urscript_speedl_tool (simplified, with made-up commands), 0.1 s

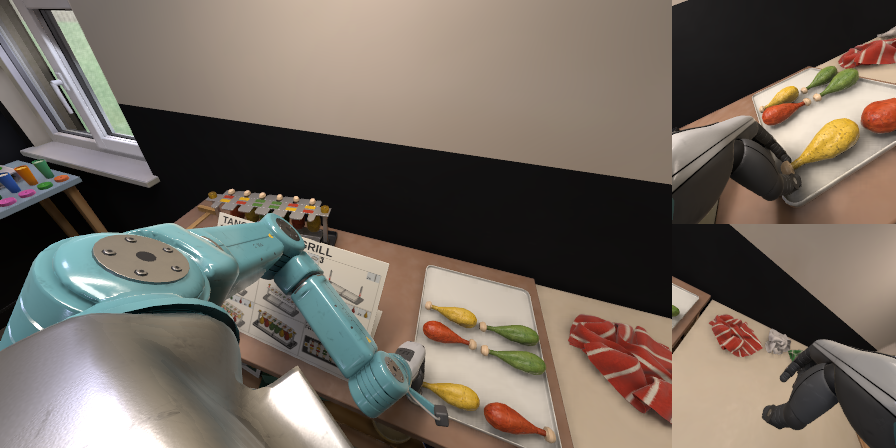R 583 305 -84, 0 100 -1, 77 0 64, 26, tips 15 18 125, 15 75 125, 7 44 74. L 177 618 226, 32 94 -13, -37 0 -93, 9, tips 15 -29 124, 16 -61 125, 7 -44 72. Base. Head 50 40. Camera 638, 0 64 77, 100 0 0

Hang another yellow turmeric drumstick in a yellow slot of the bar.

right: speedl(in_tool([0.000, 0.000, 0.000, 0.00, 0.00, 0.00]), a=5)
right: rq_move(187)
right: set_thumb([0.000, 0.000, 0.000])
right: set_index([0.000, 0.000, 0.000])
right: set_middle([0.000, 0.000, 0.000])
left: speedl(in_tool([0.043, -0.002, -0.079, -0.01, -0.37, 0.00]), a=5)
left: rq_move(255)
left: set_thumb([0.000, 0.000, 0.000])
left: set_index([0.000, 0.000, 0.000])
left: set_middle([0.000, -0.001, -0.012])
set_base([0.000, 0.000, 0.00])
set_head([0.00, 0.00])
